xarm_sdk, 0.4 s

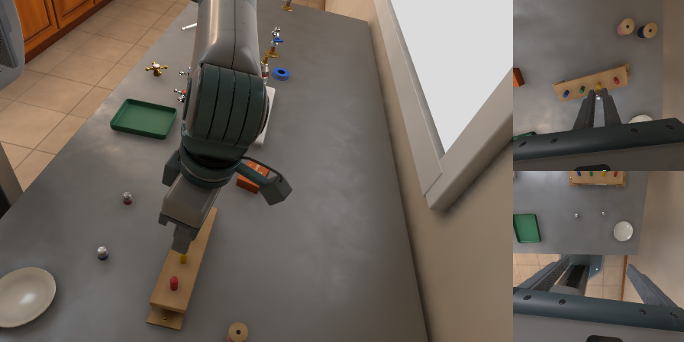R 323 -164 288, 0 0 -100, 0 -100 0, 128. L 597 -140 98, -14 0 -99, 0 -100 0, 16. Camera 709 -412 553, -8 71 -70, 94 28 17
right.set_servo_cartesian([323.3, -164.5, 287.8, -179.9, 0.2, 0.0])
right.set_gripper_position(850)
left.set_servo_cartesian([596.9, -139.9, 97.6, -179.7, 8.0, 0.2])
left.set_gripper_position(106)

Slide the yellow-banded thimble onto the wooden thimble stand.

right.set_servo_cartesian([323.0, -163.8, 288.0, -180.0, 0.1, 0.0])
left.set_servo_cartesian([598.5, -142.3, 97.1, -179.8, 7.8, 0.2])
left.set_gripper_position(60)
